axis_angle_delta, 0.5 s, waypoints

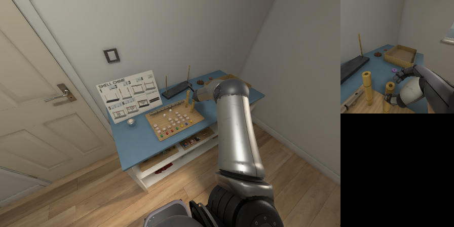R 644 -454 981, 61 7 -79, 11 -99 0, 36, tips 13 15 104, 20 64 105, 5 64 105, -9 34 55. Base. Head -23 47. Camera 125 -34 1503, 62 -27 -74, -39 -92 0

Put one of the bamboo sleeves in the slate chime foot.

position: 0.7 0.1 -1.2; rotation: -0.41 -0.91 0.02 0.1; gripper: 3.1; thumb: 0.0 0.4 0.0; index: 0.0 -0.5 0.0; middle: 0.0 -0.4 0.0; ring: 0.0 0.0 -0.1
